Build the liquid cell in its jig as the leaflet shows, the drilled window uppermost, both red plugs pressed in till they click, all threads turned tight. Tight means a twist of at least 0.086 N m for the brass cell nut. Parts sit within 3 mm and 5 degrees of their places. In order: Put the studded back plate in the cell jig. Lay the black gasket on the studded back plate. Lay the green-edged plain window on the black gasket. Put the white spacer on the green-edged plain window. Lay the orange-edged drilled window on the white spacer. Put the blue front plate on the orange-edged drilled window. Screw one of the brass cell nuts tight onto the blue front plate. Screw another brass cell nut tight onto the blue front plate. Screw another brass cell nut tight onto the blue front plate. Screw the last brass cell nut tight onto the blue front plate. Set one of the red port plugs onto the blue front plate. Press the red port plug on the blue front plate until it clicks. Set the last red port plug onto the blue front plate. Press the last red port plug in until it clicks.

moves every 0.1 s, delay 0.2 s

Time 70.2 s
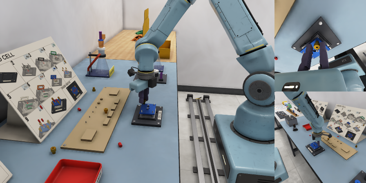C523 R509602464500600499558501581020e561487468

hold
hold
hold
R501501500500500500490
hold
hold
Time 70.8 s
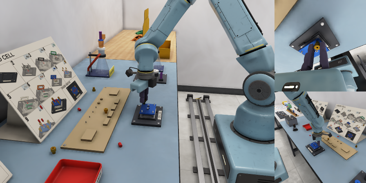C523 R509602464500600500554500584015e561487468

hold
R501501499500507500500
R501501499500518500500
R501501498500532500500
R501501497500545500500
